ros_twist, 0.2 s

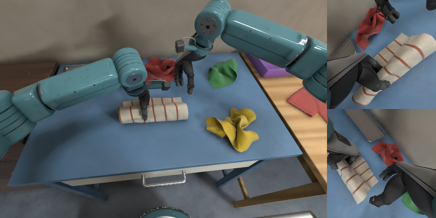R 542 -115 878, -43 0 -90, 88 26 -41, 65, tips 15 7 124, 21 87 126, 4 86 125. L 493 27 805, -39 0 -92, -92 1 39, 19, tips 16 -25 125, 21 -59 125, 4 -59 126. Base. Head -6 54. Camera 179 -7 1261, 58 -6 -81, -10 -99 0

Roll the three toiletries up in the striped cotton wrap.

right_twist: {linear: {x: 0.000, y: 0.000, z: 0.000}, angular: {x: 0.00, y: 0.00, z: 0.00}}
right_gripper: {position: 0.064}
right_thumb: {thumb_x: 0.000, thumb_y: 0.000, thumb_z: 0.000}
right_index: {index_x: 0.000, index_y: 0.000, index_z: 0.000}
right_middle: {middle_x: 0.000, middle_y: 0.000, middle_z: 0.000}
left_twist: {linear: {x: 0.011, y: -0.004, z: 0.003}, angular: {x: 0.00, y: 0.40, z: -0.01}}
left_gripper: {position: 0.004}
left_thumb: {thumb_x: 0.000, thumb_y: 0.000, thumb_z: 0.000}
left_index: {index_x: 0.000, index_y: 0.000, index_z: 0.000}
left_middle: {middle_x: 0.000, middle_y: 0.000, middle_z: 0.000}
cmd_vel: {linear: {x: 0.000, y: 0.000}, angular: {z: 0.00}}
head: {pan: 0.00, tilt: 0.00}
